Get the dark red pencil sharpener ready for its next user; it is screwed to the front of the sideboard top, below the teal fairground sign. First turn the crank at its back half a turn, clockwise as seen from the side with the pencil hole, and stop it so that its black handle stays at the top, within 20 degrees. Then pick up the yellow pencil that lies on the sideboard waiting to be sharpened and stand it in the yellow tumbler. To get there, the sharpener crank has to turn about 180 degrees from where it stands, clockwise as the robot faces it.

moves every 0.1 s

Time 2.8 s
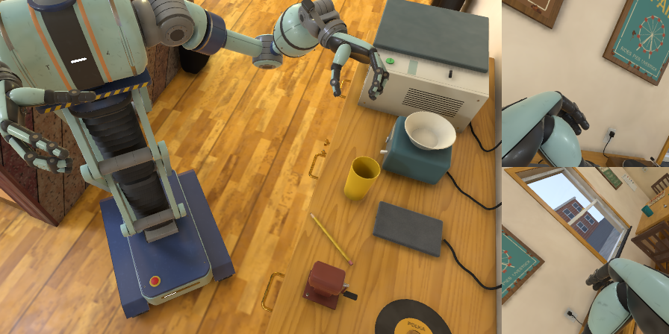C555 R434597338599515494494499400096t515488623i521606624m504606625r487607622e336632323 L551624383484544411409530530049t515486624i521421626m504421625r488421622e512673486

L506526453506510489500t500490500i500511500m500511500r500511500
L506525453506510488500t500491500i500505500m500505500r500505500
L506526454507511487500t500498500i500505500m500505500r500505500
L505527455507512487500t500497500i500503500m500504500r500503500
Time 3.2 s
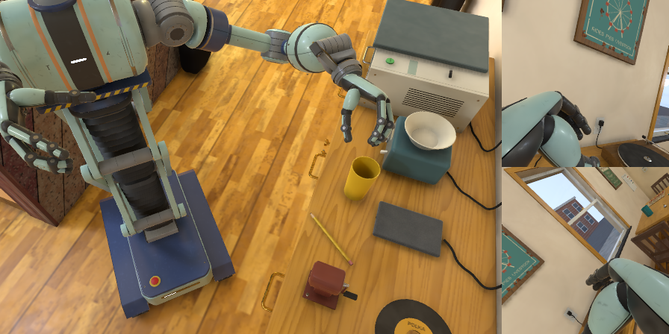C555 R434597338599515494494499400096t515488623i521606624m504606625r487607622e336632323 L554636362480556419422541548032t515477624i521430626m504430625r488429622e519665482

L504525461506511488500t500498499m500501499r500503500
L504523467506509489500t501486497i500508498m500504499
L506522470506509489500t500499500i500501500m500501500e518479469
L506522470506509489500t500495499i500504499m500502500e511501455
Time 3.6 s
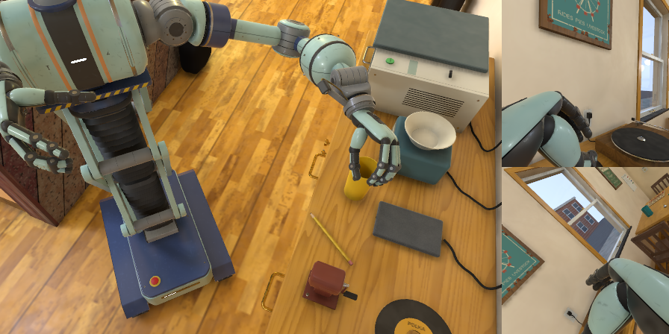C555 R434597338599515494494499400096t515488623i521606624m504606625r487607622e336632323 L556647346478566428438547562022t516470623i521435625m504433625r488431622e527653475

L504523468506510488500t499505502i500497501m500499501e504517445
L502524466507512487500e500520440
L502524467507512487500
L501524469507512486500t500501500
